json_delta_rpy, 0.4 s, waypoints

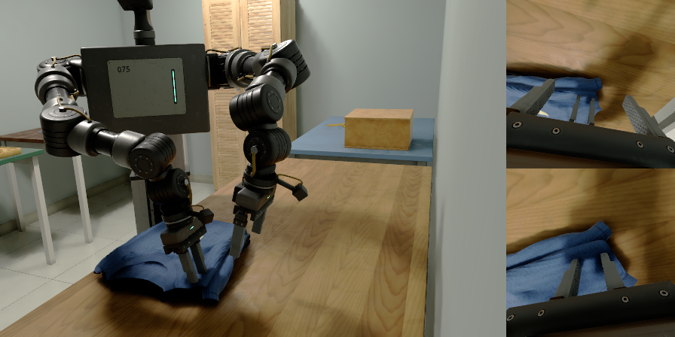R 567 95 54, 14 22 -96, 85 -52 0, 33. L 629 204 153, -14 -21 -97, 85 -53 -1, 110. Base. Camera 1447 84 527, -95 16 -26, 18 98 -4

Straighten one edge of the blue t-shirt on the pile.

{"right": {"position": {"x": 1.2, "y": 0.4, "z": -2.2}}, "left": {"position": {"x": 0.1, "y": 0.0, "z": 0.0}, "rotation": {"roll": 0.1, "pitch": -0.1, "yaw": 0.0}}}
